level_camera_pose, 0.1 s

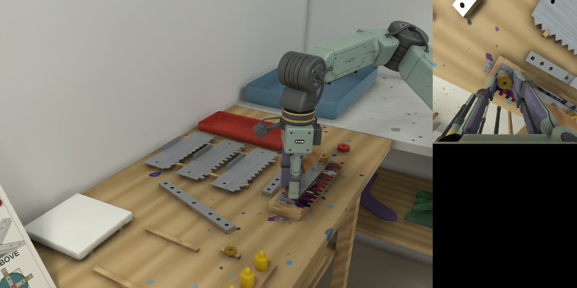R 160 486 828, 0 100 0, 2 0 100, 32. Base. Camera 1366, 0 43 90, 100 0 0
R540621457500600500502500600032 B500500500

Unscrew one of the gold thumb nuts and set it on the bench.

R540621457500600500549500587032
